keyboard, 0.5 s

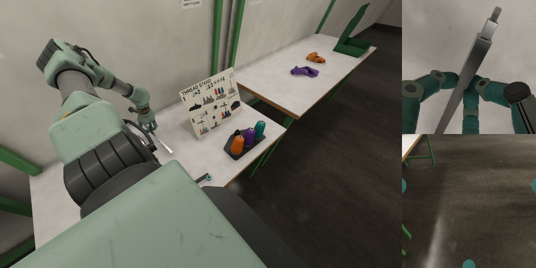R 639 219 -157, 74 34 58, 40 47 -79, 142, tips 0 -82 147, 71 41 147, -71 41 147. L -289 631 568, -6 100 8, -15 -9 98, 6, tips 0 7 146, 15 -13 146, -6 -1 143. Base. Head 50 50. Camera 711, 0 77 64, 100 0 0

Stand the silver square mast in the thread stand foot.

L> d92 r45 s36 i12 e23 j5 z6
